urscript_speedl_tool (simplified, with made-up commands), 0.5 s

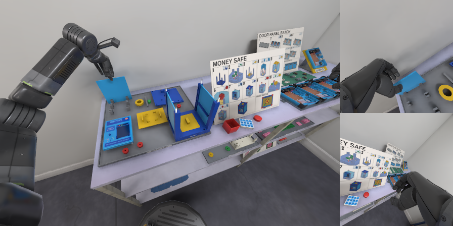R 429 168 264, 14 96 22, 50 -26 82, 20, tips 15 29 124, 21 64 125, 4 64 125, -13 65 121, -28 67 109. L -314 292 548, 0 100 2, 30 2 -96, 22, tips 15 -28 124, 21 -65 125, 4 -65 126, -12 -66 121, -27 -67 109. Base. Head 12 38. Camera 472, -2 73 69, 100 3 0

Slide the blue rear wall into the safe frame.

right: speedl(in_tool([0.001, 0.000, 0.000, 0.00, 0.00, 0.00]), a=5)
right: rq_move(203)
right: set_thumb([0.000, 0.000, 0.000])
right: set_index([0.000, 0.000, 0.000])
right: set_middle([0.000, 0.000, 0.000])
right: set_ring([0.000, 0.000, 0.000])
right: set_little([0.000, 0.000, 0.000])
left: speedl(in_tool([-0.001, 0.001, 0.036, 0.01, -0.01, 0.01]), a=5)
left: rq_move(200)
left: set_thumb([0.000, -0.003, 0.000])
left: set_index([0.000, 0.003, 0.000])
left: set_middle([0.000, 0.005, 0.000])
left: set_ring([0.000, 0.002, 0.000])
left: set_little([0.000, 0.002, 0.000])
set_base([0.000, 0.000, 0.000])
set_head([0.00, 0.00])
